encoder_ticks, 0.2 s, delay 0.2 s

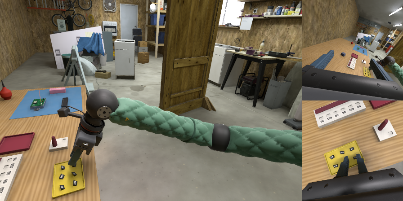R joints 67 -11 -63 85 -126 89 9, 688 437 44, 17 45 -88, 95 -31 3, 24. L joints 155 14 93 132 -75 -104 44, 359 731 299, 100 2 -7, 3 -99 14, 110. Torso joints 513. Camera 209 459 443, 78 -48 -41, -51 -86 5
2811,1924,1333,3016,619,3056,2152,24,3816,2204,3104,3545,1194,861,2552,110,513

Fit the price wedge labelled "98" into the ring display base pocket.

2802,1920,1336,3000,609,3036,2168,24,3816,2204,3104,3545,1194,861,2552,110,513
